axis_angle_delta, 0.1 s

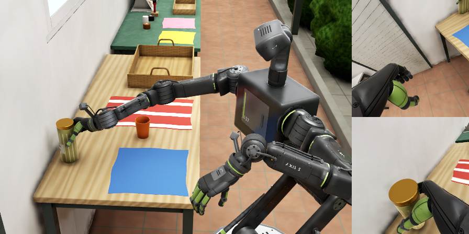R 737 -378 112, 76 -7 -64, -9 -100 0, 96, tips 15 -12 123, 21 106 124, 4 106 125, -13 107 122, -28 104 102. L 449 317 228, 0 -1 -100, -98 22 -1, 50, tips 15 -14 124, 21 -79 126, 4 -80 125, -12 -80 122, -27 -82 109. Base. Camera 914 1115 1061, -35 -79 -51, -92 40 1

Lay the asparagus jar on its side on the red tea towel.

right position: 0.0 0.0 0.0; thumb: 0.0 0.5 0.1; index: 0.0 -0.5 0.1; middle: 0.0 -0.5 0.0; ring: 0.0 -0.5 0.0; little: 0.0 -0.3 0.2
left position: 0.0 0.0 0.0; gripper: 5.0; thumb: 0.0 0.0 0.0; index: 0.0 0.0 0.0; middle: 0.0 0.0 0.0; ring: 0.0 0.0 0.0
base: 0.0 0.0 0.0
